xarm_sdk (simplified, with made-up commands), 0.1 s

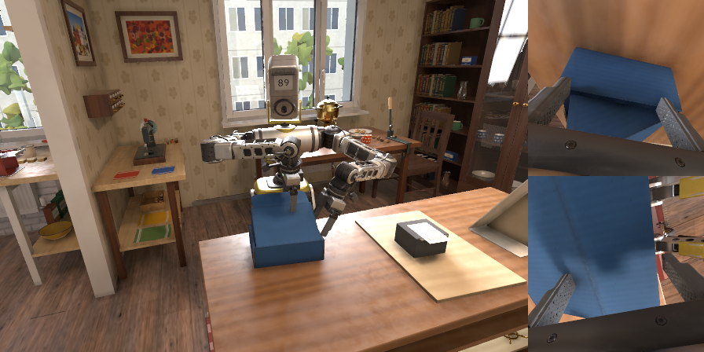R 416 -56 165, -16 0 -99, -99 -3 16, 106. L 485 37 89, 1 -43 -90, 100 1 0, 105. Base. Camera 1389 -246 636, -93 10 -36, 12 99 -4
right.set_servo_cartesian([416.5, -55.9, 164.9, 171.1, 0.3, -88.3])
right.set_gripper_position(821)
left.set_servo_cartesian([485.4, 37.5, 88.9, 179.7, 25.7, 90.5])
left.set_gripper_position(811)
base.move(0.0, 0.0, 0.0)

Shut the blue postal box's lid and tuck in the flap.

right.set_servo_cartesian([417.3, -56.6, 165.0, 171.1, 0.4, -88.1])
left.set_servo_cartesian([484.8, 38.0, 80.0, 180.2, 24.8, 90.6])
left.set_gripper_position(813)
base.move(0.0, -0.1, 0.0)
